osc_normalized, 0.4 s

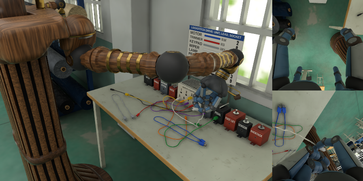R 449 -627 1068, -55 16 -82, -78 24 58, 0, tips 0 33 125, 9 -1 163, -1 -29 69, -9 -1 163. L 400 649 1162, 0 0 -100, 67 -74 0, 195, tips 0 110 179, 110 0 179, 0 -110 179, -110 0 179. Base. Camera -351 -1149 1640, 57 69 -45, 77 -64 -2

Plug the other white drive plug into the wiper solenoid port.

[-0.054, 0.287, 0.617, -0.009, 0.010, -0.249, 1.00, 0.000, 0.000, 0.000, 0.000, 0.000, 0.000, 0.000, 0.000, 0.000, 0.000, 0.000, 0.000, 0.000, 0.000, 0.000, 0.000, 0.000, 0.000, -1.00, 0.000, 0.000, 0.000, 0.000, 0.000, 0.000, 0.000, 0.000, 0.000, 0.000, 0.000, 0.000, 0.000, 0.000, 0.000]
